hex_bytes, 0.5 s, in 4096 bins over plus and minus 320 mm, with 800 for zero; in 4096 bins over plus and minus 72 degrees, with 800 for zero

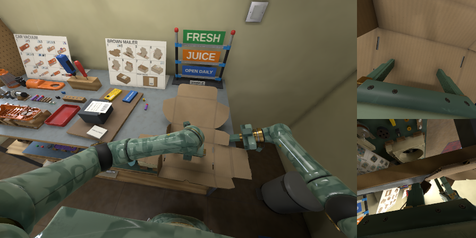R 236 535 321, -89 43 14, -17 -1 -99, 0. L 44 539 249, 4 97 24, 98 0 -17, 110. Base. Head 8 50. Camera 1336, 0 77 64, 100 0 0

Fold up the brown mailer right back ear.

70B8D785C80579E802FFF800800800800800800004800800800800800
